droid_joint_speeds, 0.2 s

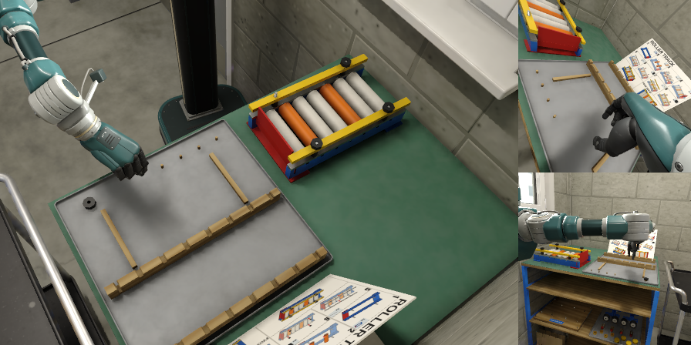R joints 109 72 -112 82 120 -57 -42, 564 -376 137, 0 1 -100, 73 68 1, 23, tips 15 21 125, 15 73 126, 6 44 74, -10 40 66, -22 39 60. Torso joints 637. Base. Camera 1144 -377 1013, -45 25 -86, 41 91 5

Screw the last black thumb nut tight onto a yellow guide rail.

[-0.19, -0.07, 0.11, -0.96, 0.63, -0.80, -1.51, 0.77, 0.000, 0.000, 0.000, 0.000, 0.000, 0.000, 0.000, 0.000, 0.000, 0.000, 0.000, 0.000, 0.000, 0.000, 0.000, 0.005, 0.000, 0.000, 0.00]
